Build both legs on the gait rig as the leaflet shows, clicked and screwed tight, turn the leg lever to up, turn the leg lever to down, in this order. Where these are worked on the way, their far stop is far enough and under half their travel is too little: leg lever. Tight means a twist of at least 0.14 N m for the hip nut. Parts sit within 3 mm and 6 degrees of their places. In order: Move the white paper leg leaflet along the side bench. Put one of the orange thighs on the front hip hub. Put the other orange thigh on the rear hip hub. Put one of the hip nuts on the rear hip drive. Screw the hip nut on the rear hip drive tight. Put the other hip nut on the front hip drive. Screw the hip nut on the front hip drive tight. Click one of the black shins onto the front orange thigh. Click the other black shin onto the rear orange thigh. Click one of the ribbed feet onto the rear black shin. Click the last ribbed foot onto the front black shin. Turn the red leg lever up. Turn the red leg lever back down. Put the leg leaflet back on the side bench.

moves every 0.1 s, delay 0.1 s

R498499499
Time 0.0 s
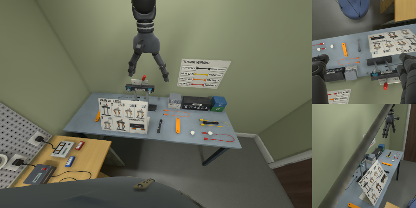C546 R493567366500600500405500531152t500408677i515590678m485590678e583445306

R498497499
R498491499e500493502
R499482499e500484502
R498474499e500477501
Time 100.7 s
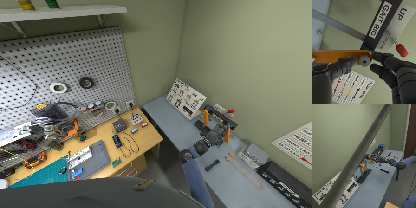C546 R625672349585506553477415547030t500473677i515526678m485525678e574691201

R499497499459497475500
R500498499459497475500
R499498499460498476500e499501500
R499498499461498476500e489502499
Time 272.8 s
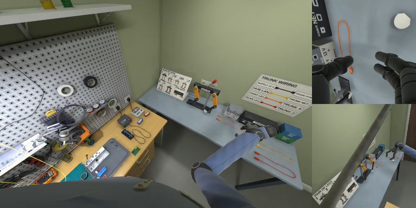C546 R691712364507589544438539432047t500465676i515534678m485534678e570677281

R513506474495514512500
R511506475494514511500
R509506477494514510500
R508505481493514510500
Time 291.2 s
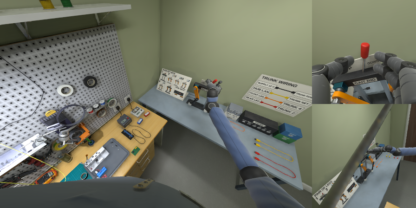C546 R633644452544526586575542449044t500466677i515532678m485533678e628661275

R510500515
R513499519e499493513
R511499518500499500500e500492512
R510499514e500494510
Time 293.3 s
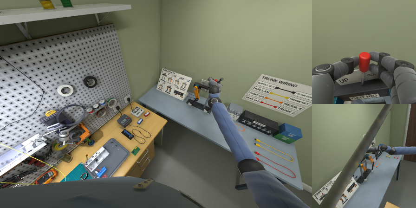C546 R640645463544527586576541449017t500480676i515518677m485521677e627657282

R486492508492500487500e507483519
R483493509491500486500i500491497m500492498e508479522
R482494510490500485500e506478524
R482495510489500485500e504478525
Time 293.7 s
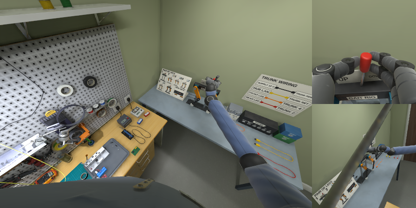C546 R636643466549528582581519445017t500482675i515520678m485522677e630649291

R481496510489500485500
R482498510489500485500
R481499510490500485500
R481500510490500485500e498478525
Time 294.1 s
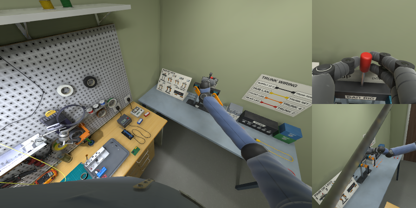C546 R630643470556529578582493444016t500482675i515520678m485522677e631640301

R482502510489500485500t500505499i500490497e497478525
R483502509490500486500e495480523
R484503508491500488500e492484520
R486503507492500489500t500504498m500493498e491487517
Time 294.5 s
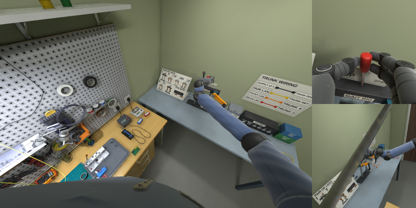C547 R625644474562527574578468446016t500482676i515519678m485522677e630630310

R488503505493500491500t500503499i500493497m500495499e492490514
R490502504495500493500t500502499e493493510
R492501502496500495500m500494499e494496507
R493500501e495499504
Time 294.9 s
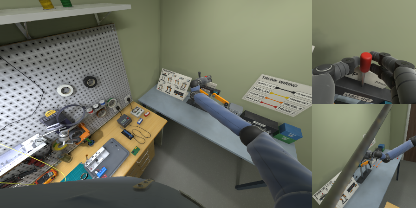C547 R622645475565525572574456449017t500482676i515520678m485523678e629627314

Ri500492497m500493498
Ri500491497
hold
R495499500
R497498498502499503500
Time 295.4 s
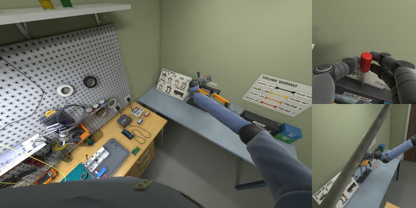C547 R622645476565526571573453450017t500482676i515520678m485523678e628626315

R500496496505499506500
R505495493507499510500
R509493490509500513500t500504499
R512492488511500514500t500506498i500496498m500495499
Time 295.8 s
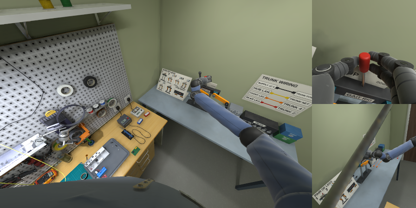C547 R623645474563527573577462448017t500479676i515516677m485521677e629630311

R513493487512500515500i500498499m500496499e503523475
R514495487512500515500e502524475
R514496488512500515500e499525475
R514498488512500516500e496526475
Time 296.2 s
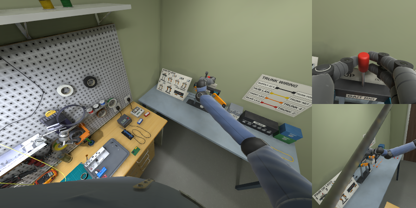C547 R629643471556529577582488444018t500478677i515516677m485520677e631639301

R514499488512500516500t500506498m500497499
R514500487511500515500
R514502488511500515500
R514503488511500514500e492521478
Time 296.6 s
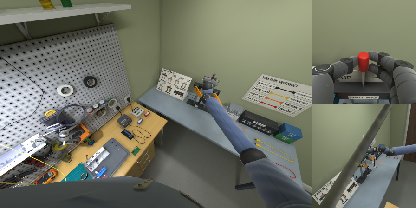C547 R634643467550529582582515445018t500478677i515516677m485520677e630649291

R513504489511500514500e493518480
R511504491509500512500
R508503492507500509500
R506502494505500507500t500507498
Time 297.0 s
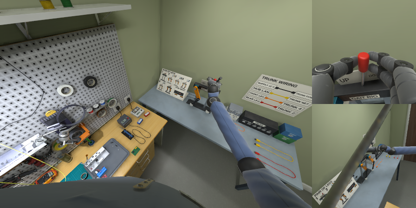C547 R640645463544527586576539448018t500478677i515516677m485520677e627657283

R504502495504500505500
Rm500499500
R502500498501501501500
R501500498i500499500
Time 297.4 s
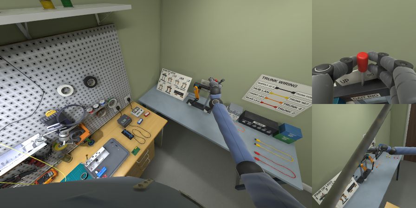C547 R641645462542525587574547451018t500477677i515515677m485519677e625660280

hold
Rt500506498m500499500
R500499499499500499500t500502500i500500499m500499500
R499499500498500498500t500499500i500501500m500501500
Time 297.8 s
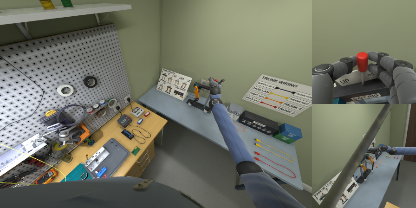C547 R641645462542525587573547451018t500476677i515515677m485519677e625660280

R499498500499500498500t500498500i500503500m500503500
R498498499t500497499i500504500m500505500
R496498495t500496499i500505500m500506500
R492498490t500489499i500515501m500516501e502502495
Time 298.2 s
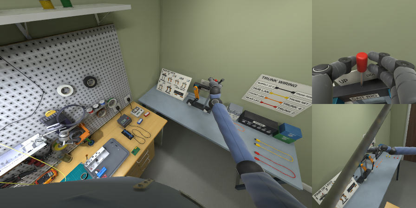C547 R641645462543526587574545450026t500472677i515519676m485522677e625659280

R485498481t500482499i500522501m500522501e503505488
R479498472t500482500i500523501m500520501e502508482
R473499463t500489500e502511476
R469499458e502512473
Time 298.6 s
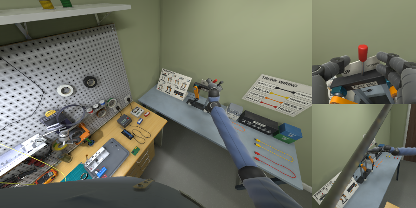C547 R635645453543526587574545450063t500455677i515540678m485542678e626662275

R467499455i500504500e502512472
R468499456e501510475
R472499462e500508479
R477500470e499506485
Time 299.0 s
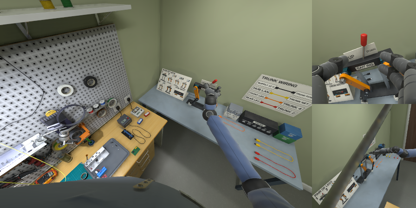C546 R621645433542526587574545451069t500453677i515545678m485545678e628667261

R484500480
R491499488
R496498495
hold
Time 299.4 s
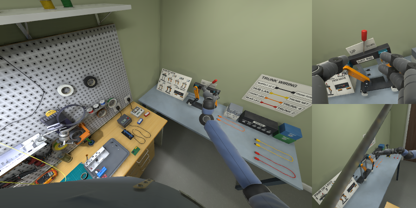C546 R618645428542526587574545451069t500453677i515545678m485545678e627668258

hold
R498498499
hold
R497498499
R497498499
hold
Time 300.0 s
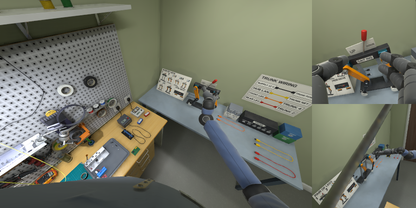C546 R617645428543525587574545450069t500453677i515545678m485545678e627669258

hold
R496498499498498497500t500508500i500492500m500492500
R494498500497495494500t500512500i500488500m500488500
R493498500496493490500t500512500i500488500m500488500e517491495
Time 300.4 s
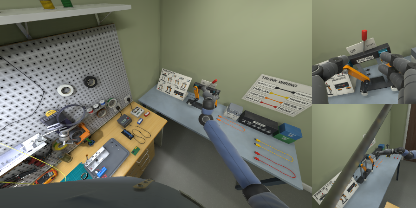C546 R617645427542526587575544451067t500454677i515545678m485544678e627668258

R491498501494491488500t500503499i500498500m500498500e521488494
R490496501493490487500t500513497i500491498m500491498e523487494
R490496502493489486500t500501500i500499500m500499500e524486494
R489497502493488486500t500512497i500491498m500490498
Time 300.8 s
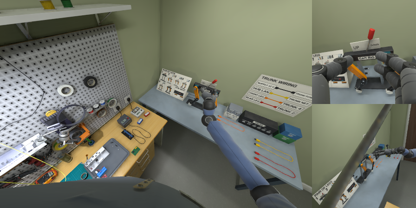C546 R613645428535526590588524459041t500469675i515533677m485532677e637663257

R489497501493488486500t500498501i500499501m500500501
R489497501492488485500t500506499i500496500m500496500
R489496502492488486500t500495502i500502501m500502501e522484498
R489496502493487486500i500501501e521483499
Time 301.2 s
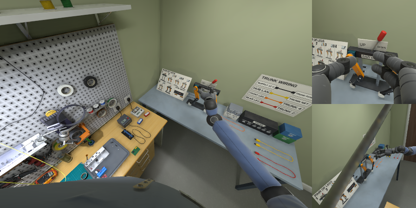C546 R609645429527529592595504470035t500471675i515529677m485529677e643659256

R489497501493487486500m500502501e519484499
R489497501492488485500e517484502
R489497502492488485500e515484505
R489496503492488486500e514484507
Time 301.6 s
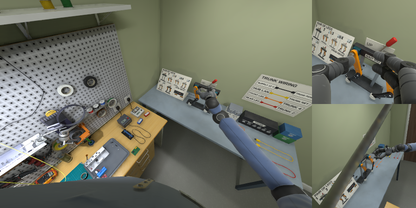C546 R605644430519533593597481487040t500468676i515530678m485530678e651652257

R490497502492488486500
R490496502492488486500
R490497502492488486500
R490496502492488486500
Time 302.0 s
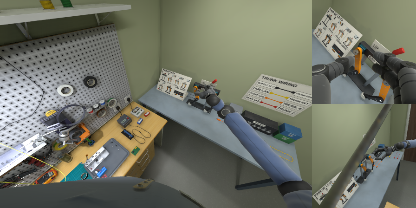C546 R601644431511540591591460506040t500468676i515530678m485530678e655645261

R489497502492488486500e508483516
R489496502492488486500
R489497502492488486500
R489496502492488486500
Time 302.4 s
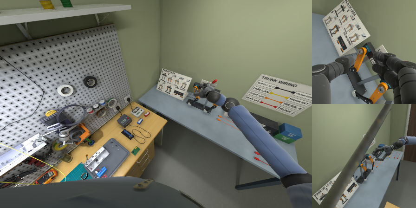C546 R597643432505547588579444526040t500468676i515530678m485530678e658639267

R489496503492488486500
R488496503492488485500
R488497503492489485500e500481527
R489496502492490486500e500480527
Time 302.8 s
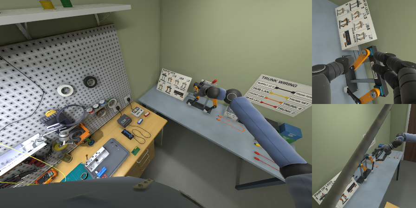C546 R593643433501555583559432544040t500468676i515530678m485530678e659633276

R491496502493490488500
R492497501494492490500
R493498501495494492500
hold
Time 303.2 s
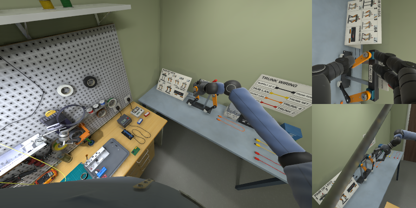C546 R589642434501562578538427558040t500468676i515530678m485530678e658625286

hold
R498498499499500500500
hold
hold
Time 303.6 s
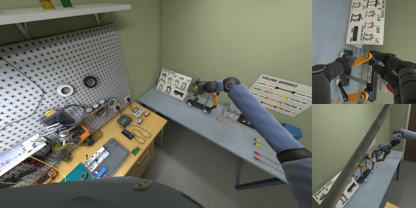C546 R589642434501564577535428560040t500468676i515530678m485530678e657624288

hold
hold
hold
R500499500
hold
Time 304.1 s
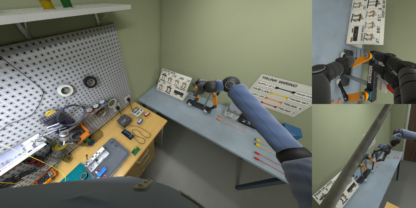C546 R589642434501564577535428560040t500468676i515530678m485530678e657624288

hold
R498498499
hold
Re506493499
Re513482500
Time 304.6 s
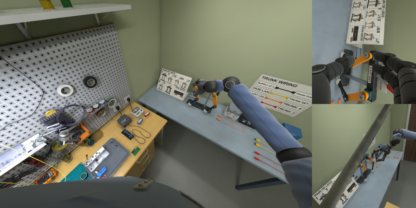C546 R589642434501564577535428560040t500468676i515530678m485530678e657624288

Re517474501
Re517471502
Re516471502
Re515471502
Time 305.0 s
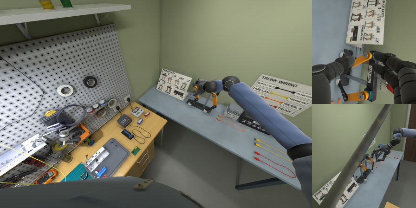C546 R589642434501564577535428559040t500468676i515530678m485530678e663615289

Re514471503
Re513471503
Re511471503
R498498499e510469504
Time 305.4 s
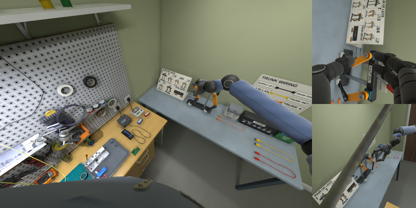C547 R589642434501564577535428559040t500468676i515530678m485530678e669600291

Re510471503
Re508472504
Re507471504
Re507470504
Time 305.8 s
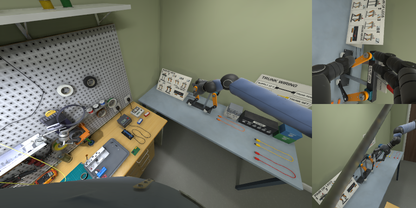C547 R589642434501564577535428559040t500468676i515530678m485530678e671590293

Re506471504
R498499498e505472504
Re503472505
Re502473505
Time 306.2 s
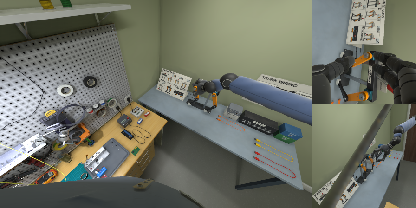C547 R589642434501564577535428559040t500468676i515530678m485530678e674575296

Re500472506
Re500471506
Re499472506
Re498472506
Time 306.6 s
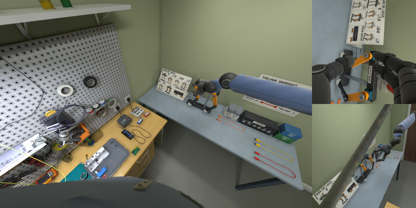C547 R589642434501564577535428559040t500468676i515530678m485530678e674566298

Re497470507
Re496471507
R498499499e495472508
Re494472509
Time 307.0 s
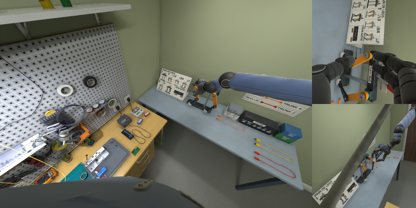C547 R589642434501564577535428559040t500468676i515530678m485530678e672550302

Re493472508
Re492472508
Re490471509
Re489471509
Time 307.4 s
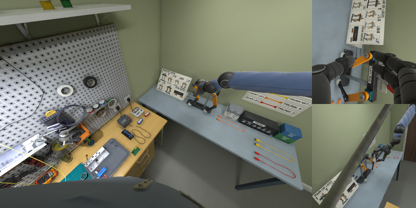C547 R589642434501564577535428559040t500468676i515530678m485530678e669541305

Re488471509
R499499499e489474507
R499499499
hold
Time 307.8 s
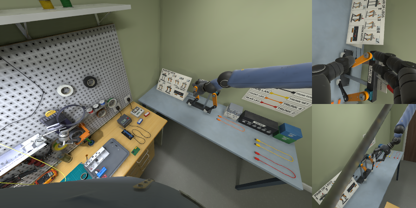C547 R589642434501564577535428559040t500468676i515530678m485530678e664528308

hold
hold
B502499502
B507496505
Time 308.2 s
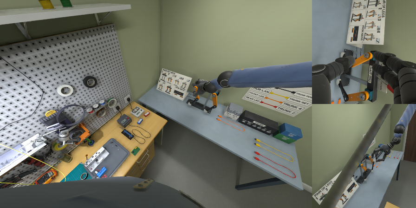C546 R589642434501564577535428559040t500468676i515530678m485530678e664527309

B513491510
B518488515
B524485519
B529481523
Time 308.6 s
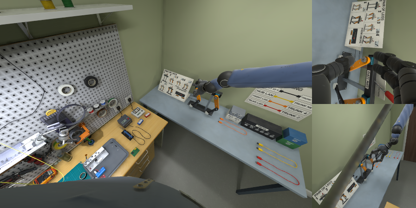C546 R590642434501564577535428560040t500468676i515530678m485530678e664528307

B534477527
B538476530
B542474533
B545472535
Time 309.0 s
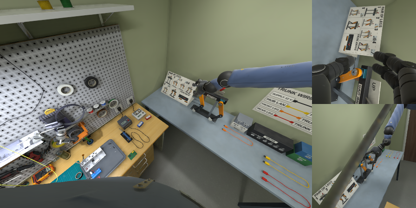C546 R589642434501564577535428559040t500468676i515530678m485530678e664527309

B547470537
B549469538
B550469539
B549469539
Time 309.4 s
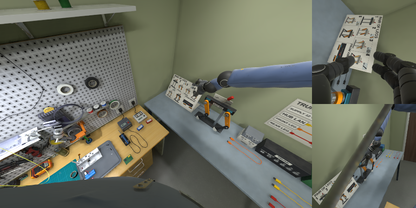C546 R589642434501564577535428560040t500468676i515530678m485530678e663527309

B549469539
B547471537
B545472535
B542474533
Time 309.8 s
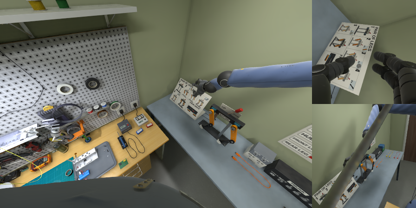C547 R589642434501564577535428560040t500468676i515530678m485530678e662527305

B538476530
B533479526
B529481523
B524484519
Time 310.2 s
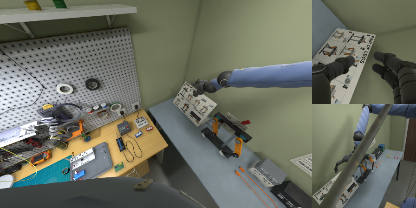C547 R588642433501564577535428560040t500468676i515530678m485530678e662527305

B518488514
B512493509
B506496505
hold
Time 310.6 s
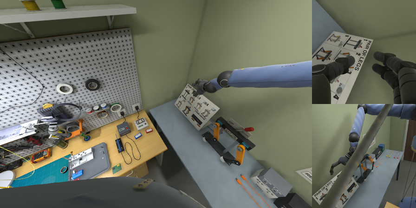C547 R588642433501564577535428560040t500468676i515530678m485530678e663527308

hold
hold
hold
hold
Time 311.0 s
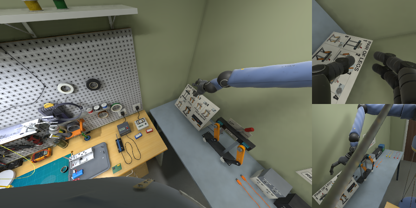C546 R589641434501564577535428559040t500468676i515530678m485530678e664527309

hold
hold
hold
R500498501497499498500e501508501
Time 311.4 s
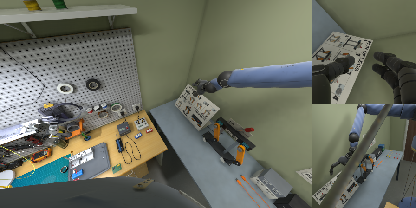C547 R589642434501564577535428560040t500468676i515530678m485530678e663527308

R502499504493499495500e499512504
R506502510491498491500e494513510
R508504516491496488500e488511516
R509506518493495485500
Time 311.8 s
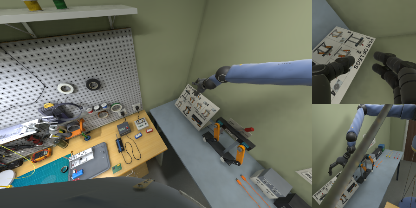C546 R591643437505570571527431567040t500468676i515530678m485530678e663531311

R508507517496495482500
R504508513499495481500
R501509509501494481500
R498509504501494481500e482511519
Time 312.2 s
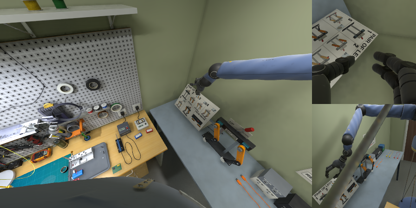C547 R595647444518570569501430571040t500468676i515530678m485530678e652530321

R496509501501494481500e484515517
R495510499500494481500
R494510498500493481500
R493508497499493481500
